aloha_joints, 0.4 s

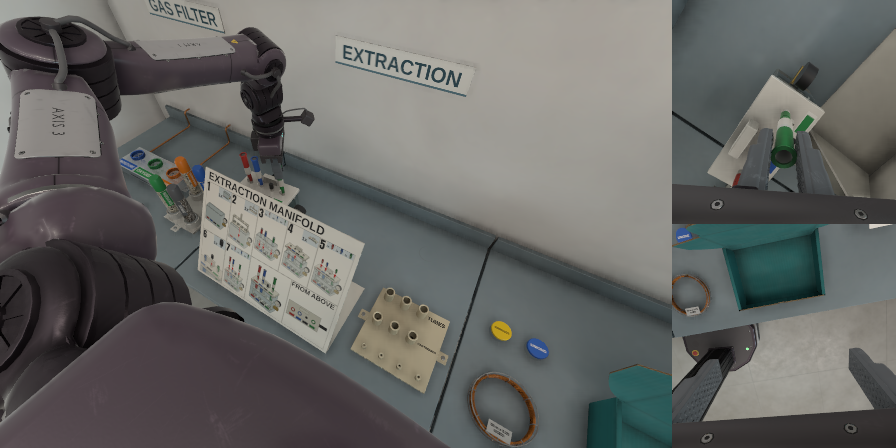R joints 8 142 -11 102 -77 51 99, 350 -488 477, 0 0 -100, 0 -100 0, 110. L joints 114 65 -131 76 -73 14 -131, 489 497 215, 1 0 -100, -78 -63 -1, 19. Torso joints 882. Base. Head 36 52. Camera 111 40 726, 50 36 -79, 59 -81 0
[1.982, 1.128, -2.279, 1.324, -1.273, 0.245, -2.286, 0.17, 0.140, 2.486, -0.186, 1.782, -1.350, 0.885, 1.727, 1.00, 0.882, 0.000, 0.000, 0.000, 0.628, 0.907]

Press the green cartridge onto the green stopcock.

[1.991, 1.132, -2.273, 1.339, -1.293, 0.243, -2.279, 0.31, 0.149, 2.488, -0.192, 1.784, -1.353, 0.887, 1.720, 1.00, 0.881, 0.000, 0.000, 0.000, 0.626, 0.906]
